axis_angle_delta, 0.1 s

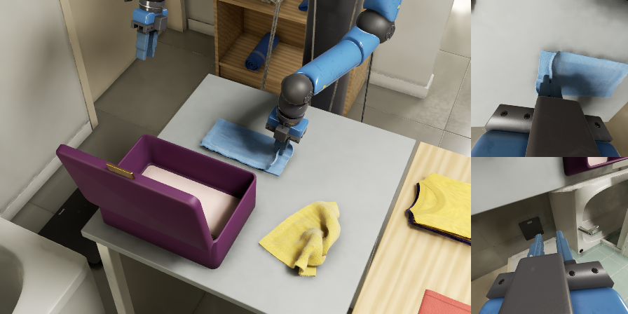R 437 -325 212, 38 0 -92, 92 0 38, 28. L 440 97 59, 1 -14 -99, 5 -99 14, 3. Base. Camera 1448 541 1225, -58 -34 -74, -50 87 0

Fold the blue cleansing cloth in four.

right position: 0.0 0.0 0.0
left position: 0.0 0.1 -0.2; gripper: 0.3
base: 0.0 0.0 0.0
